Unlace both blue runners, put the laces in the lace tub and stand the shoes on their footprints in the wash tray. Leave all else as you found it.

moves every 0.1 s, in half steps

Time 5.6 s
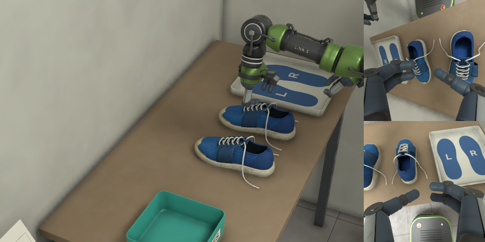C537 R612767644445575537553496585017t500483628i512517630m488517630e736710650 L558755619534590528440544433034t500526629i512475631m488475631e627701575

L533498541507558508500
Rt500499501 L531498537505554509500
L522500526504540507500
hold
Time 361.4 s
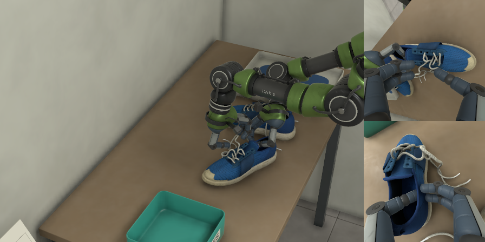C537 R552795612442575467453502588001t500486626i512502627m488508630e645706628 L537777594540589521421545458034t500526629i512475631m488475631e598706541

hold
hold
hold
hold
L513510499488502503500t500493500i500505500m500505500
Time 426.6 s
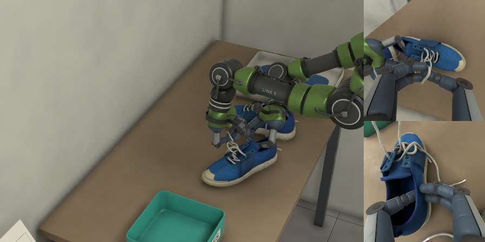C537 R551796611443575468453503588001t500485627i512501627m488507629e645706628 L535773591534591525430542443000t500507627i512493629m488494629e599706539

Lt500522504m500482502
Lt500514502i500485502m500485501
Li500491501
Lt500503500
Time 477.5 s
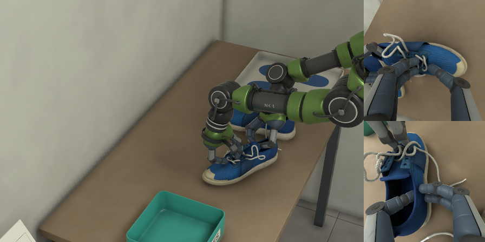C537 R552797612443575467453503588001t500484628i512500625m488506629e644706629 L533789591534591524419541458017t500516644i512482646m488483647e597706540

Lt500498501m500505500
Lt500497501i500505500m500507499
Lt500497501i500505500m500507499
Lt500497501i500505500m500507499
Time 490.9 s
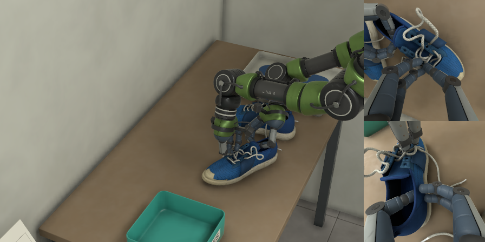C537 R552796612444575466453504588001t500484628i512500626m488506629e644706629 L534787596519595524451531419000t500505646i512488646m488496648e596704545

Lt500480488i500515495m500517491
Lt500474483i500521491m500523487
L501502497m500522488
Lt500481487
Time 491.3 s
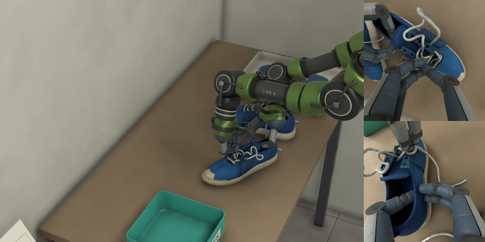C537 R552796612443575466453504588001t500484628i512500626m488506629e644706629 L535787596519595524451530419000t500497642i512494644m488499646e597704545

Lt500482488i500515493
L502498499500504500500
L503494501502510504500m500519489
L503490503505518506500
L507486506509526509500
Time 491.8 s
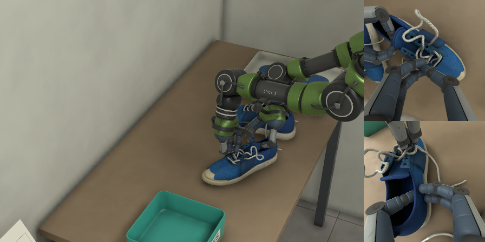C537 R552796612443575466453504588001t500484628i512500625m488506629e644706629 L535786596519595524447530421000t500497642i512494644m488500646e598705544

L510484508511536510500
L514482511513546509500
L517482514515556509500
L521482517515560509500
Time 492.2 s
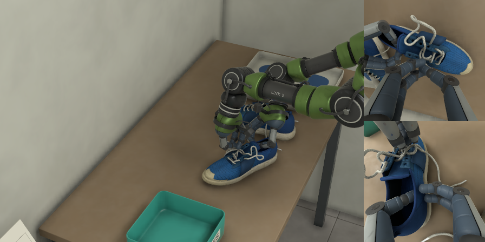C537 R552796612443575467453503588001t500484628i512500625m488506629e644706629 L537784598520595525429532437000t500497642i512494644m488500646e603707541

L524482515515562509500
L527482512512562508500
L530484508510562507500t500488492i500510495m500513492
L530484508510562507500t500494496i500505498m500507495
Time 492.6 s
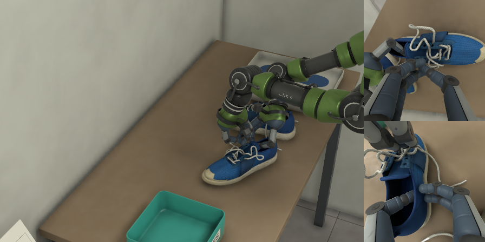C537 R552796612443575467453503588001t500484628i512500625m488506629e644706629 L541781600525594524411532468000t500498642i512494644m488500646e607709537

L525488506507552506500t500500499i500499500m500503498
L515492504506534504500t500505502i500495502m500498501
L508496503t500505501
L504500500t500504501m500499500
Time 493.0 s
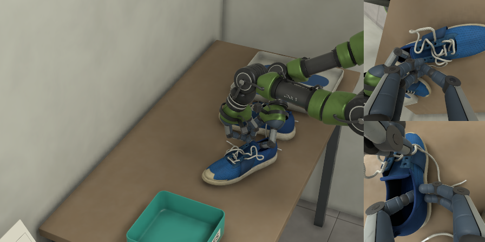C537 R552796612443575467453503588001t500484628i512500625m488506629e644706629 L544779601528594521405530490000t500501643i512491646m488497646e610709535

Lm500499500
Lt500503501
L499496498t500503501m500498501
L499480498499498498500t500510502i500496500m500491501
L496464495498494496500t500521503i500488501m500481502
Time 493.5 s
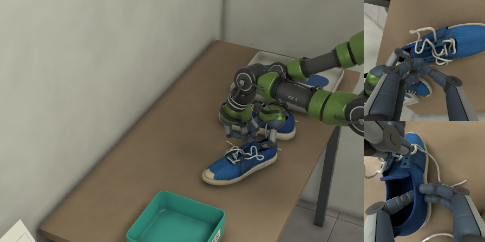C537 R552796612443575467453504588001t500484628i512500625m488506629e644706629 L544779601528594522405530490000t500503643i512489646m488497646e610709535

L491462489497486493500t500524502i500483501m500473502
L482472480494478487500t500522500m500478500
L474486472494470483500t500513500i500491500m500487500
L470496467493466479500t500506500m500495499
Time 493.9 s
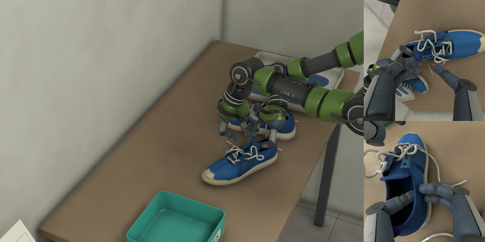C537 R552796612443575467453503588001t500484628i512500625m488506629e644706629 L542774598531592522409535480040t500529645i512473647m488472648e608709536

L469500466492464477500
L471502465493464479500t500499500m500500499
L478500475495474485500
L489500485496484491500m500501500
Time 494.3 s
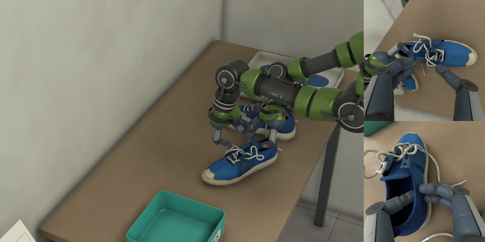C537 R552796612443575467453504588001t500484628i512500625m488506629e644706629 L538774594536590525418544464042t500530645i512472647m488471647e602707537

hold
Lt500499501m500501500
hold
hold
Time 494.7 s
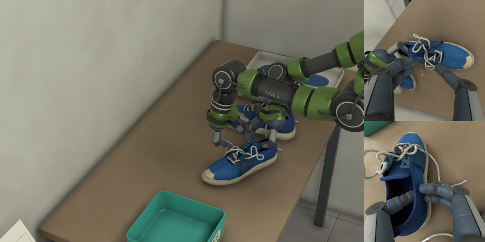C537 R552796612443575467453503588001t500484628i512500625m488506629e644706629 L537774593538589526421545459041t500529645i512472647m488472647e601707538

L500504504494480507500t500493500i500509500m500509500
L499508507486460513500t500488500i500513500m500512500
L500512511480444518500t500488500i500513500m500512500
L499512512479436521500t500496499i500503499m500503499
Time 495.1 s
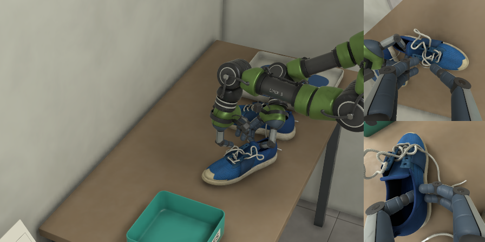C537 R552796612443575467453503588001t500484628i512500625m488506629e644706629 L537775594526593526428537441019t500518646i512483647m488482647e603707538

L499512512477434521500t500488495i500510496m500510496
L499512512477434521500t500496499i500504499m500504499
L499512512477434521500t500487496i500511497m500510497
L499512513477434521500t500483492i500514495m500514495
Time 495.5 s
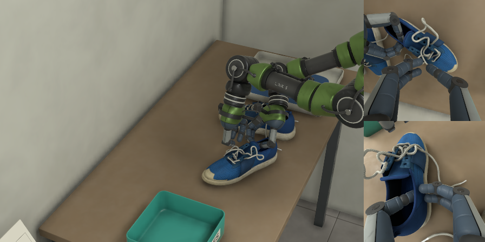C537 R552796612443575467453503588001t500484628i512500625m488506629e644706629 L536777595509597521448523417007t500512643i512489645m488488645e604707541

L499512513477434521500t500503503i500497502m500498502
L498512514477434521500t500509504i500493503
L498512514477434521500
L497514512479436521500
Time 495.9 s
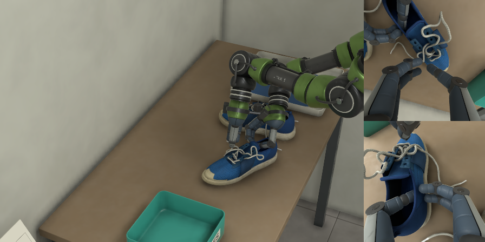C537 R552796612443575467453503588001t500484628i512500625m488506629e644706629 L535779597492599508480507402009t500513645i512487646m488487646e601705548

L499516512480440518500
L496518511483448516500
L494524505488462512500
L494530501
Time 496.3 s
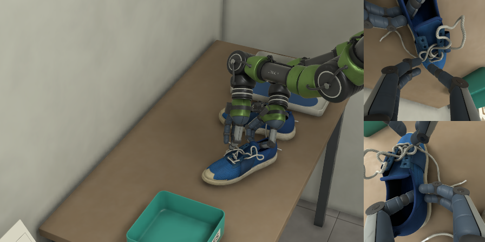C537 R552796612443575467453504588001t500484628i512500625m488506629e644706629 L534782599481598494512496401012t500515645i512486646m488486647e595700557

L493536499
L494536496498496501500
L496528495
hold
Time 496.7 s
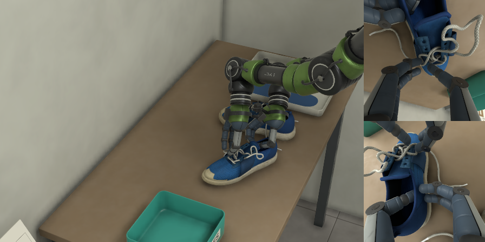C537 R552796612443575467453504588001t500484628i512500625m488506629e644706629 L533787599481598492514495401011t500515645i512487646m488486647e592697561

hold
L501504497
hold
hold
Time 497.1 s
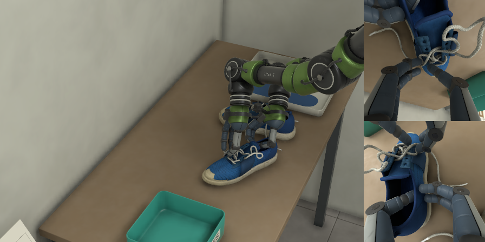C537 R552796612443575466453504588001t500484628i512500626m488506629e644706629 L533788599481598492515495401011t500515645i512486646m488486647e592697561

Li500499501
hold
hold
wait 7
Li500501501m500501500
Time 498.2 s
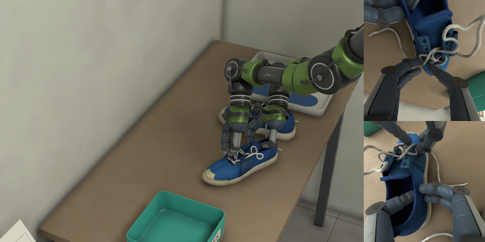C537 R552796612443575466453504588001t500484628i512500626m488506629e644706629 L533788598481598492514495401012t500515645i512486647m488486647e592697561

Lt500496500i500505500m500505500
L502502499
Li500501500m500505500
L501504497t500496501m500506500
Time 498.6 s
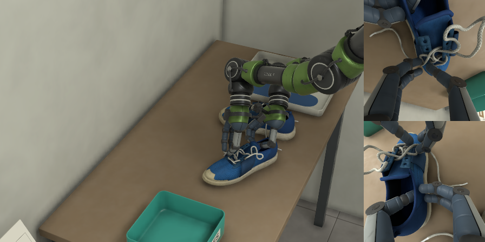C537 R552796612443575466452504588001t500484628i512500626m488506629e644706629 L533788599481598492515495401006t500511645i512487647m488491647e592697561

Lt500496501m500505500
Lt500496501m500506500
Lt500494500m500506500
Lt500494500
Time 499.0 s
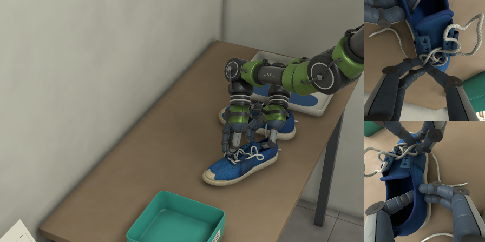C537 R552796612443575466452504588001t500484628i512500626m488506629e644706629 L533788599481598492514495401000t500507646i512487647m488496647e591697561

Lt500497499i500502499m500502499
Lt500493496i500507498m500506497
Lt500493496i500508498m500507497
hold
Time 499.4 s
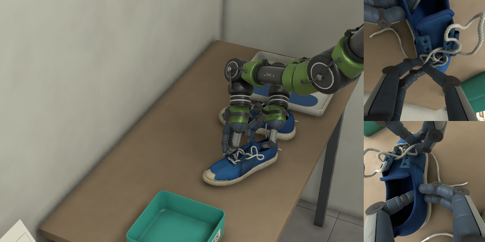C537 R552796611443575466452504588001t500484628i512500626m488506629e644706629 L533788599481598492514495401000t500504645i512488647m488497647e591697561

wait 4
L501500497
L501496497
L501492497
L501490497
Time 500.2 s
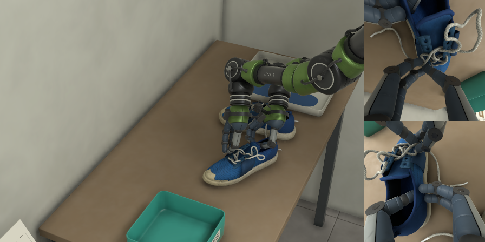C537 R552796611443575466452504588001t500484628i512500626m488506629e644706629 L533788599481598492515495401000t500504645i512489647m488497647e592697561

L504486500
L506484504
L508482507t500494497m500507497
L509482509t500493497i500505498m500508496
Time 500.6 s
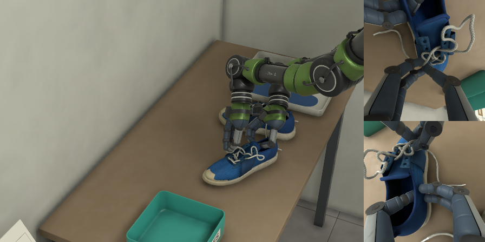C537 R552796612443575466452504588001t500484628i512500626m488506629e644706629 L534785599481598492514495401000t500504645i512490646m488497647e593698560

L506486508t500492497i500506498
Lt500491496m500509496
Li500507498m500509496
Lt500490495i500507497m500510496
L500500500t500489494i500508496m500511495
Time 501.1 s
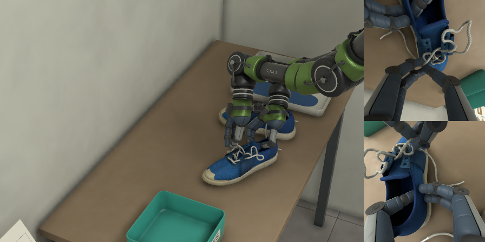C537 R552796612443575466453504588001t500484628i512500626m488506629e644706629 L535784600481598492514495401000t500503645i512492646m488498647e594698560

Lt500488494i500508496
L500500500502502499500i500509496m500512494
L504500498503510497500t500487493
L506502499505518496500i500510496m500513494
L506502499506528493500t500486492m500513493
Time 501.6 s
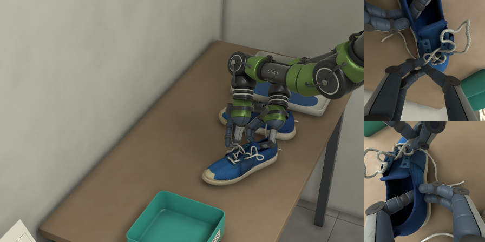C537 R552796612443575466453504588001t500484628i512500626m488506629e644706629 L535784600482598494510496401000t500502644i512492646m488498647e595699559

L507500501507534492500i500511495m500514493
L505498502508538490500t500485492
L506498504508542490500t500484491i500512495m500515492
L506498504510544489500
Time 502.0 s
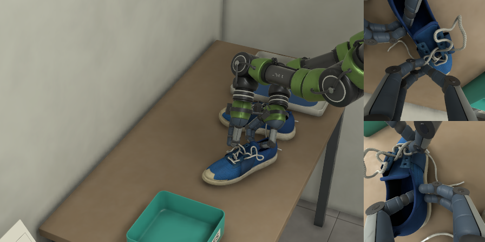C537 R552796612443575467453503588001t500484628i512500626m488506629e644706629 L537784601487599502487501401000t500501644i512493646m488498647e598702554

L506500504510546489500t500483490i500513494m500516491
L506498504510546489500m500517491
L509498505510546489500t500482489i500513493
L509498505510546489500i500514493m500518490
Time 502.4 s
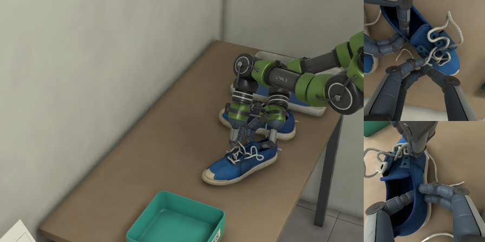C537 R552796612443575467453504588001t500484628i512500625m488506629e644706629 L538783602494599509466507406000t500501644i512493645m488499647e601704550

L509500505510546489500t500481488
L506500504510546489500t500480488i500515493m500518490
L506500504510544489500i500516492
L508500503510544489500t500480487m500519489
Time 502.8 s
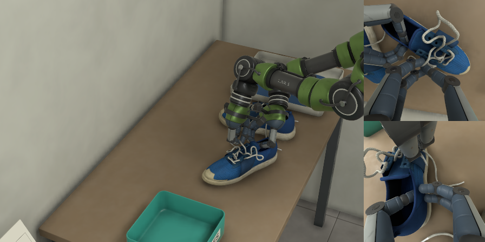C537 R552796612443575467453504588001t500484628i512500625m488506629e644706629 L539784603504599515444515418000t500501644i512493645m488499646e603706546

L508500503510546489500t500479487
L510500502510546489500i500517492
L508500503508542490500t500478486i500517491m500520488
L504498505507530492500
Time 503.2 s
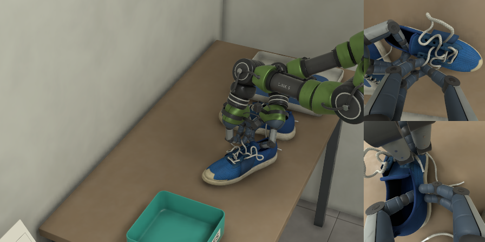C537 R552796612443575467453503588001t500484628i512500625m488506629e644706629 L541783604515597518426523437000t500501644i512493645m488500646e604707544

L501496506t500478485i500518491
L499494507
L499494507
L500494509
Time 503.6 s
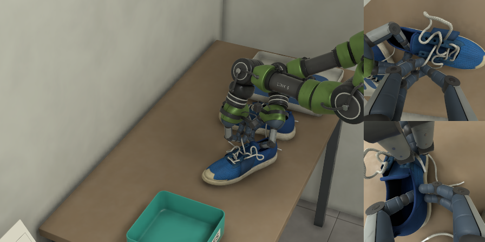C537 R552796612443575467453504588001t500484628i512500625m488506629e644706629 L541783605518597519423525441000t500500643i512493645m488500646e603706544

L499494507
hold
L498496505
hold
hold
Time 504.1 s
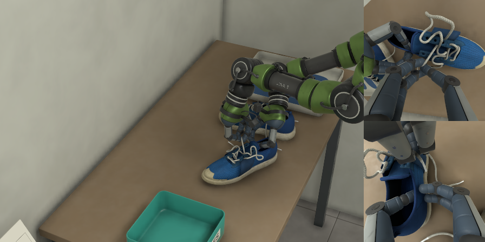C537 R552796612443575467453504588001t500484628i512500625m488506629e644706629 L541783605518597519423525441000t500500643i512493645m488500646e603706544

hold
hold
hold
hold
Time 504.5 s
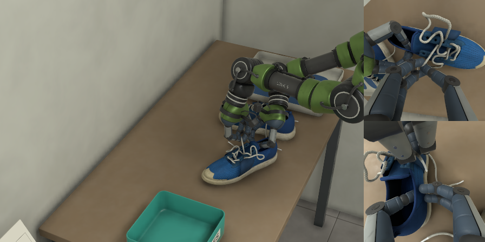C537 R552796612443575467453504588001t500484628i512500625m488506629e644706629 L541783605518597519423525441000t500500643i512493645m488500646e603706544

hold
hold
hold
hold
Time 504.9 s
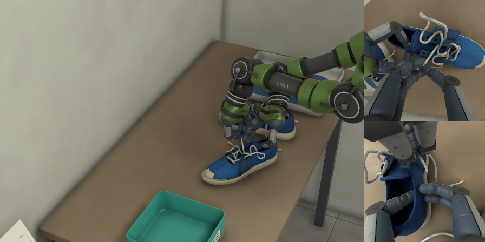C537 R552796612443575467453504588001t500484628i512500625m488506629e644706629 L541783605518597519423525441000t500500643i512493645m488500646e603706544

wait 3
L500496504
L499494507
L498492510
L498492510t500478486
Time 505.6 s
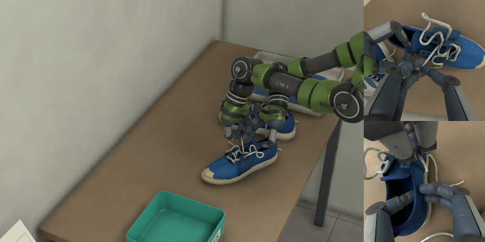C537 R552796612443575467453504588001t500485628i512500625m488506629e644706629 L541782606518597519423525441000t500500643i512493645m488500646e603706545

L497492508
hold
hold
hold
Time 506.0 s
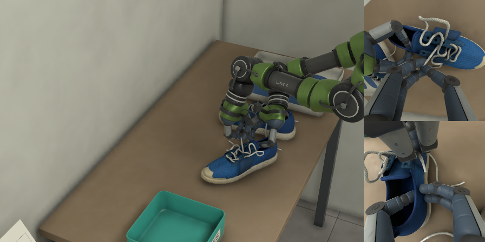C537 R552796612443575467454504589001t500485627i512500625m488506629e644706629 L541782606518597519423525441000t500500643i512494645m488501646e603706545

hold
hold
hold
hold
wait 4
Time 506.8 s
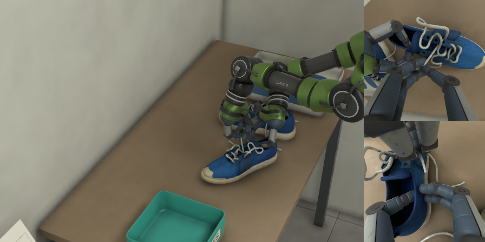C537 R552796612443575467454504589001t500485627i512500625m488506629e644706629 L541782606518597519423525441000t500500643i512494645m488501646e603706545

hold
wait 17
L502494504501506497500
L504492505504514494500
L507492506505520491500
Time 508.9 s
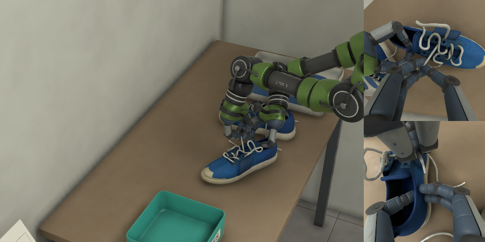C537 R552796612443575467454504589001t500485627i512500625m488506629e644706629 L541782606519596519422527444000t500500643i512494645m488501646e603706545

L509492505506524489500
L509492505506524489500
L509492505508524488500
L511492504508524488500
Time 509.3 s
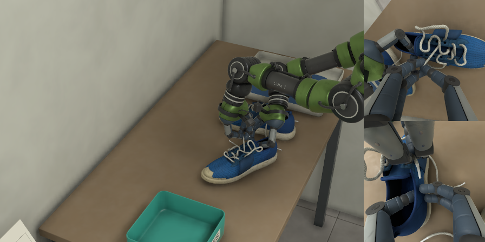C537 R552796612443575467454504588001t500485627i512500625m488506629e644706629 L543781606528594518417533455000t500500643i512494645m488501646e602706544

L511492504506524489500
L511492504506524489500
L511492504506524489500
L512492503508524488500
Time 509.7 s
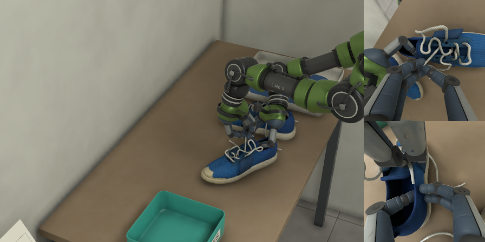C537 R552796612443575467453504588001t500485627i512500625m488506629e644706629 L545781606536592517414540467000t500500643i512494645m488501646e601706544

L510492502506522489500
L508494503505516491500
hold
hold
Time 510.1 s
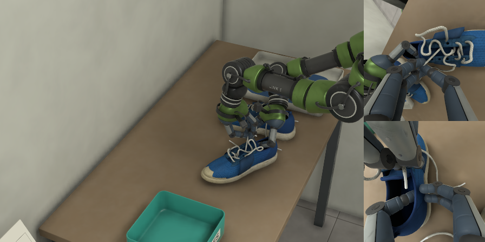C537 R552796612443575467453504588001t500485627i512500625m488506629e644706629 L547781606543589515414545477000t500500643i512495645m488501646e600706544

hold
hold
hold
hold
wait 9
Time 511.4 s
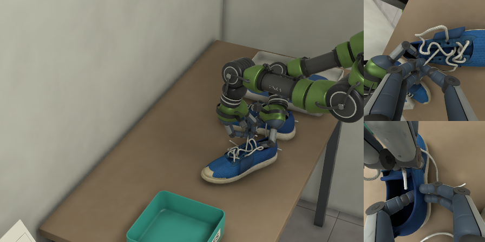C537 R552796612443575467453504588001t500485627i512500625m488506629e644706629 L547781606543589515414545478000t500500643i512495645m488501646e600706544

hold
hold
L498498501t500479486i500516491
L497502497t500488492i500509495m500510494
L496502495t500508499i500493499m500491499
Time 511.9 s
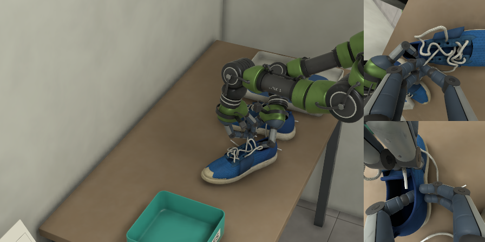C537 R552796612443575467453504588001t500485627i512500625m488506629e644706629 L546781606543589515414545478000t500500643i512495645m488500646e600706544

L496502495t500524502i500483501m500475501
Lt500525503i500478502m500478501
L497498497t500525503i500480502m500480501
L492488493t500511501i500491501m500490500
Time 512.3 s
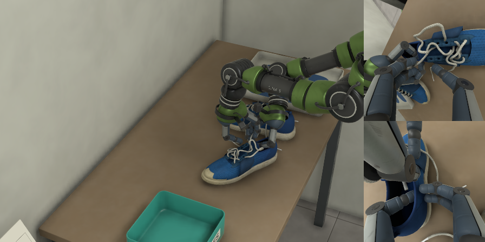C537 R552796612443575467453503588001t500485628i512500625m488506629e644706629 L546781605543589515414545478033t500526645i512474646m488478646e600706544

L484474485500498500500m500495500
L477466469500490500500t500499500
L471466450500480500500t500499500i500501500
L466472430500470500500
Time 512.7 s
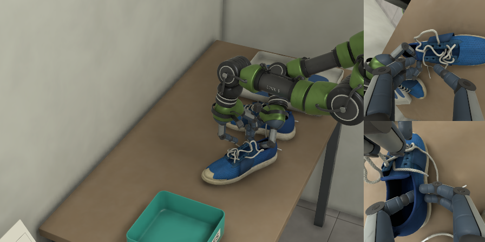C537 R552796612443575467453503588001t500485628i512500625m488506629e644706629 L542776600542589518415545472036t500527645i512474647m488475646e600706542

L468478420500464500500
L477486438500472500500
L488492464
hold
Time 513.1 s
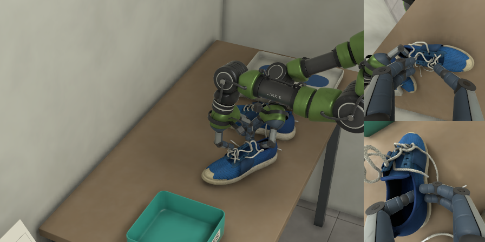C537 R552796612443575467453503588001t500485628i512500625m488506629e644706629 L538774591539589524420545461036t500527645i512474647m488474646e602707537

L498500496
hold
hold
hold
L507504492498470490500t500496500i500504500m500504500
